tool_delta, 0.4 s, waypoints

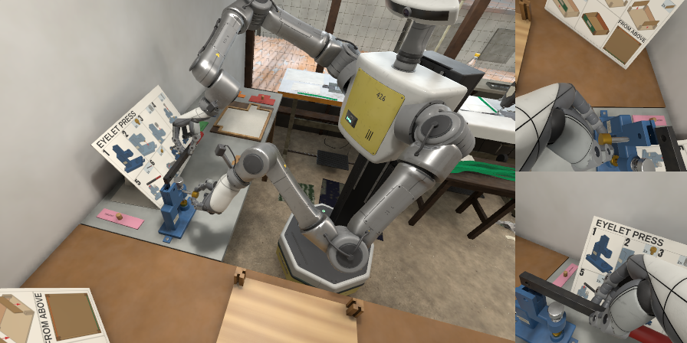R -194 494 600, -5 94 -34, -98 2 20, 6, tips 17 40 134, 25 63 135, 6 62 135, -11 46 61. L -141 539 453, -66 54 52, 20 -54 82, 6, tips 16 -35 134, 17 -65 135, 7 -49 67, -11 -47 60. Base. Camera 712, 5 69 72, 100 -7 0

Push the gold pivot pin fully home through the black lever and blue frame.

R500502508500496502494t492524490i498488495m499489495r500499500 L504500504501501499494t505487496i502513496m500500500r500500500 B500500500
